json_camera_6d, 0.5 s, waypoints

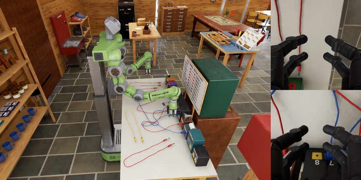R 319 218 1471, 0 82 57, -12 -57 82, 25, tips 18 -21 147, 18 21 147, -18 21 147, -18 -22 147. L 152 -197 2040, 2 82 57, -5 -57 82, 30, tips 18 23 147, 18 -23 147, -18 -23 147, -18 23 147. Base. Camera 1918, -3 -82 -57
{"right": {"position": [0.319, 0.218, 1.471], "rotation": [-0.993, 0.066, -0.098, -0.118, -0.566, 0.816], "gripper": 0.025, "thumb": [0.018, -0.021, 0.147], "index": [0.018, 0.021, 0.147], "middle": [-0.018, 0.021, 0.147], "ring": [-0.018, -0.022, 0.147]}, "left": {"position": [0.152, -0.197, 2.040], "rotation": [-0.999, 0.046, -0.028, -0.049, -0.573, 0.818], "gripper": 0.030, "thumb": [0.018, 0.023, 0.147], "index": [0.018, -0.023, 0.147], "middle": [-0.018, -0.023, 0.147], "ring": [-0.018, 0.023, 0.147]}, "base": [0.000, 0.000, 0.000]}

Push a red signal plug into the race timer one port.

{"right": {"position": [0.267, 0.305, 1.360], "rotation": [-0.955, 0.139, -0.262, -0.295, -0.543, 0.786], "gripper": 0.025, "thumb": [0.018, -0.020, 0.147], "index": [0.018, 0.021, 0.147], "middle": [-0.018, 0.021, 0.147], "ring": [-0.018, -0.022, 0.147]}, "left": {"position": [0.153, -0.197, 2.040], "rotation": [-0.999, 0.045, -0.028, -0.049, -0.573, 0.818], "gripper": 0.029, "thumb": [0.018, 0.023, 0.147], "index": [0.018, -0.023, 0.147], "middle": [-0.018, -0.023, 0.147], "ring": [-0.018, 0.023, 0.147]}, "base": [0.000, 0.000, 0.000]}
